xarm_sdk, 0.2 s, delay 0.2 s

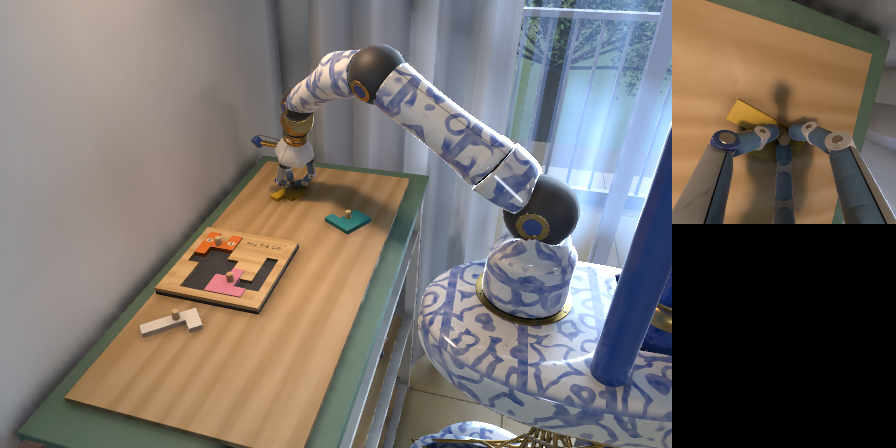R 608 -355 40, 22 -27 -94, -40 -90 17, 14, tips 0 -15 145, 13 7 145, -13 8 145. Base. Camera 162 789 729, 23 -80 -56, -96 -27 -2
arm.set_servo_cartesian([607.5, -355.0, 39.9, 169.8, -17.7, -21.0])
arm.set_gripper_position(83)
arm.move_thumb(0.0, -15.1, 145.2)
arm.move_index(12.7, 7.4, 145.4)
arm.move_middle(-13.2, 7.6, 145.1)
base.move(0.0, 0.0, 0.0)

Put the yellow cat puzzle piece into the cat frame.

arm.set_servo_cartesian([607.4, -355.1, 39.5, 169.8, -17.7, -21.0])
arm.set_gripper_position(0)
arm.move_thumb(0.0, -8.5, 142.6)
arm.move_index(3.0, 2.3, 140.7)
arm.move_middle(-3.5, 2.6, 140.4)
